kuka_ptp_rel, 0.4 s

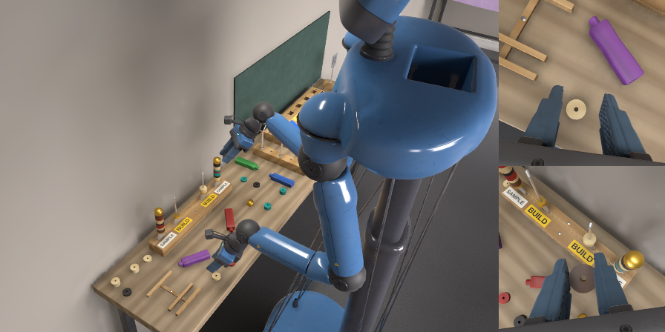R joints -1 -3 128 18 -92 147, 490 -142 254, 51 31 -80, 62 -78 9, 28. L joints -11 -26 116 -9 -61 -161, 382 189 75, 50 5 -86, 9 -100 0, 41. Torso joints 782. Base. Camera -54 1046 1296, 27 -72 -64, -93 -38 3

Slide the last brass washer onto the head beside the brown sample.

R: PTP_REL {A1 -11.56, A2 8.48, A3 -10.57, A4 -2.95, A5 3.88, A6 7.77}
R: GRIP(0.9)
